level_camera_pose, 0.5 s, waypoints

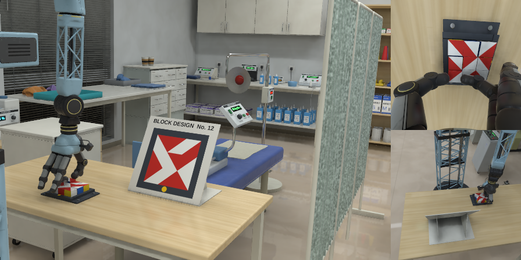R -445 516 1544, -2 100 0, -46 -1 -89, 22, tips 0 -25 158, 30 110 169, 0 20 160, -30 106 171. Camera 559, 1 20 98, 100 -3 0
R389629636498600500454499411022t500500500i500500500m500500500r500500500

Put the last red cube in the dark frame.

R389630636498600500454499411021t500499500i500501500m500499500
